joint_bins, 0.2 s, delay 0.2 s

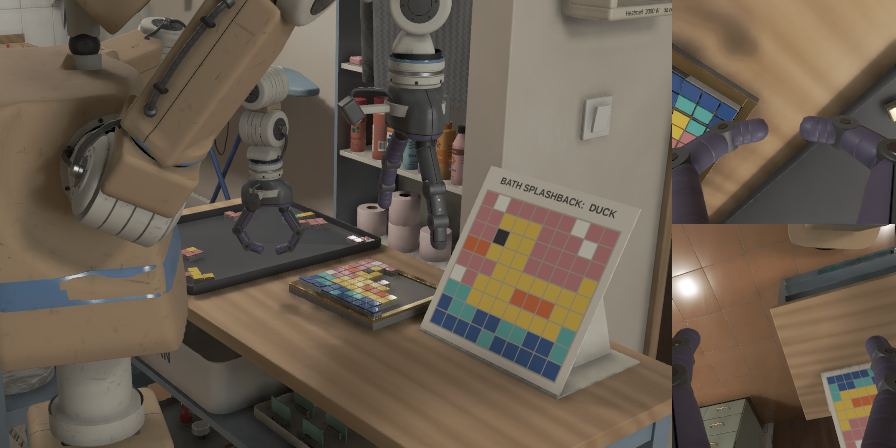R joints 155 30 -126 108 -76 50 67, 335 -269 357, 0 0 -100, 0 100 0, 126, tips 0 -74 146, 0 74 147. L joints 103 58 -115 109 -72 0 109, 357 385 79, 3 -1 -100, -86 51 -3, 22, tips 0 19 130, 0 -19 131. Torso joints 523. Base. Camera -92 -1208 688, 32 89 -32, 94 -34 1

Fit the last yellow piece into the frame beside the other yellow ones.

128 128 128 128 128 128 128 255 128 128 128 128 128 128 131 163 129 134 118 123 133 45 128 128 128 128 128 128 128 128 128 128
